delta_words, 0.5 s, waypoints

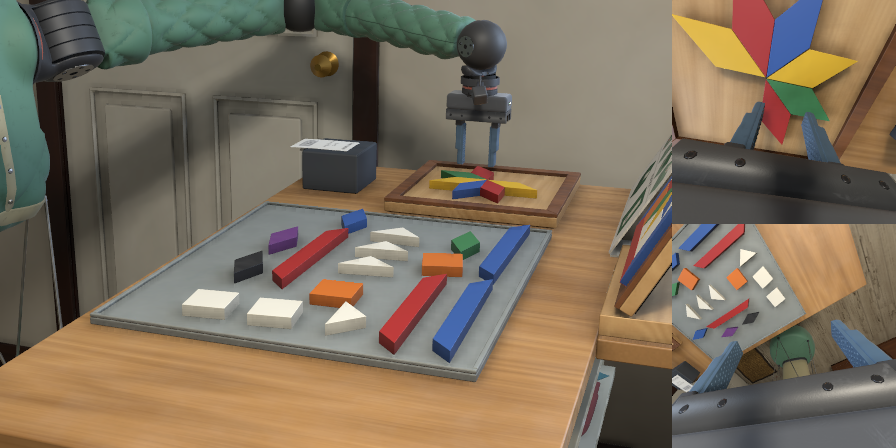R -165 59 1197, 0 100 0, -63 0 -77, 110. L 260 443 1858, 0 100 0, -93 0 36, 47. Camera 508, 0 29 96, 100 0 0

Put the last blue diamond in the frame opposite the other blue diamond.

R down 1 tipaway 0 L left 137 up 9 near 147 cw 11 open 11
